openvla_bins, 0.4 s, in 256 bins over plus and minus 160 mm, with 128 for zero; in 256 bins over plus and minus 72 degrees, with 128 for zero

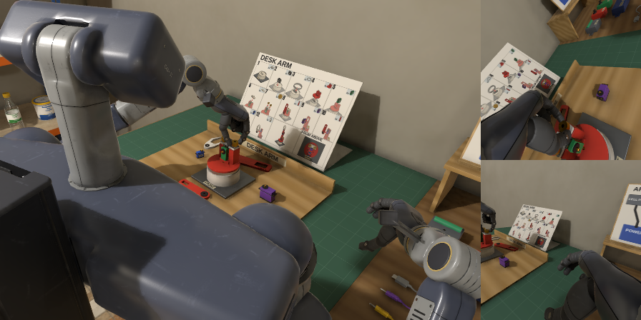R 264 139 730, -38 39 84, 45 -72 53, 68, tips 15 5 124, 24 89 125, 6 88 125, -10 40 66, -22 39 59. L -17 -54 1022, -4 84 55, -97 10 -22, 5, tips 17 -33 124, 15 -63 124, 7 -43 66, -10 -41 58, -22 -42 53. Base. Camera 657, 3 -84 -55

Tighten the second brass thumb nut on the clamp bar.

128 128 128 128 128 128 181 128 128 128 128 128 128 128 128 128 128 128 128 128 128 128 127 129 128 130 82 98 17 128 132 129 127 123 129 129 128 129 128 129 129 128 129 129 128 128 128
